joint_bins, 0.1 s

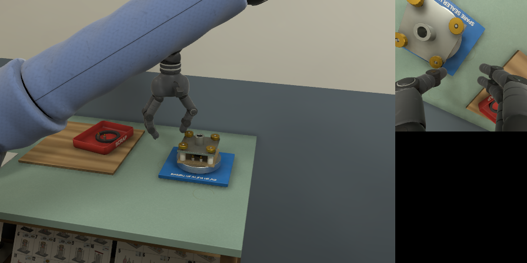R joints 5 121 -11 121 -68 23 22, 493 -635 106, 0 0 -100, -15 99 0, 67, tips 0 -42 176, 15 48 178, -15 48 178. Torso joints 495. Base. Camera -600 -509 620, 89 -17 -43, -17 -98 4

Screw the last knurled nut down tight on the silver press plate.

133 128 123 128 127 128 125 126 128 127 128 128 128 128 128 128 128 128 128 128 128
